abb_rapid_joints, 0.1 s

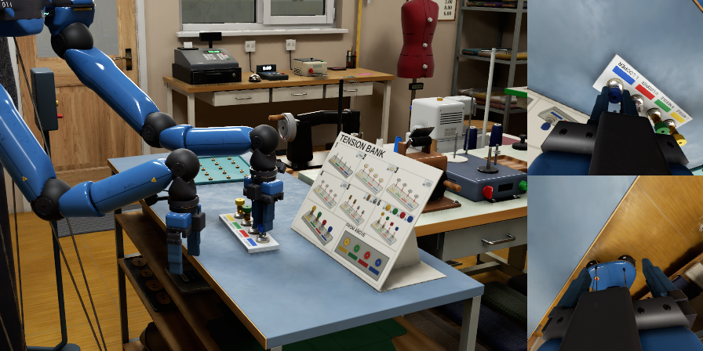R joints -9 23 91 0 -114 9, 556 -140 47, 0 0 -100, 0 -100 0, 94. L joints -12 47 52 0 -99 -104, 676 89 61, 0 0 -100, -90 44 0, 24. Torso joints 690. Base. Camera 1087 -1371 652, -26 92 -29, 96 27 1
T_ROB_R: MoveAbsJ [-9.1,23.1,90.8,0.0,-114.0,9.1], vmax, fine, tool0;
T_ROB_R: g_MoveTo 94.0;
T_ROB_L: MoveAbsJ [-11.9,46.8,52.0,0.2,-98.9,-104.0], vmax, fine, tool0;
T_ROB_L: g_MoveTo 24.1;
Set_torso [690.4];
Set_base [0.0,0.0,0.0];

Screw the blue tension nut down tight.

T_ROB_R: MoveAbsJ [-9.2,23.1,90.9,0.0,-114.0,9.1], vmax, fine, tool0;
T_ROB_L: MoveAbsJ [-11.9,46.7,52.2,0.2,-99.0,-104.5], vmax, fine, tool0;
T_ROB_L: g_MoveTo 37.1;
